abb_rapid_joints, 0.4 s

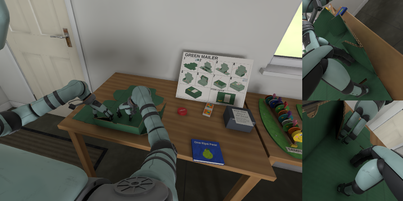R joints 63 14 -23 70 86 -95 -13, 588 9 775, 0 0 -100, 19 98 0, 52, tips 12 8 104, 18 73 105, 4 72 105. L joints 54 39 -30 91 107 -91 -18, 534 108 780, 1 -5 -100, -8 100 -5, 58, tips 13 -4 104, 17 -74 105, 3 -75 105. Torso joints 156. Base. Camera 42 -263 1323, 79 19 -58, 26 -97 3
T_ROB_R: MoveAbsJ [63.4,13.7,-23.3,69.7,86.1,-95.4,-12.6], vmax, fine, tool0;
T_ROB_R: g_MoveTo 52.1;
T_ROB_R: Set_thumb [12.4,8.0,104.3];
T_ROB_R: Set_index [17.7,73.0,105.3];
T_ROB_R: Set_middle [3.6,72.4,104.8];
T_ROB_L: MoveAbsJ [53.6,39.2,-30.2,91.1,107.5,-90.6,-17.7], vmax, fine, tool0;
T_ROB_L: g_MoveTo 57.8;
T_ROB_L: Set_thumb [12.7,-4.1,104.2];
T_ROB_L: Set_index [17.3,-74.1,105.2];
T_ROB_L: Set_middle [3.4,-75.0,104.8];
Set_torso [155.9];
Set_base [0.0,0.0,0.0];

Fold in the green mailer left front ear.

T_ROB_R: MoveAbsJ [62.6,13.4,-23.2,68.7,85.4,-94.3,-14.3], vmax, fine, tool0;
T_ROB_R: g_MoveTo 56.1;
T_ROB_R: Set_thumb [12.4,5.6,104.8];
T_ROB_R: Set_index [17.7,74.0,105.3];
T_ROB_R: Set_middle [3.6,72.9,104.8];
T_ROB_L: MoveAbsJ [54.4,39.4,-29.7,88.6,109.0,-90.9,-19.5], vmax, fine, tool0;
T_ROB_L: g_MoveTo 58.1;
T_ROB_L: Set_thumb [12.6,-3.5,104.2];
T_ROB_L: Set_index [17.5,-75.7,105.2];
T_ROB_L: Set_middle [3.3,-74.4,105.0];
Set_torso [155.0];
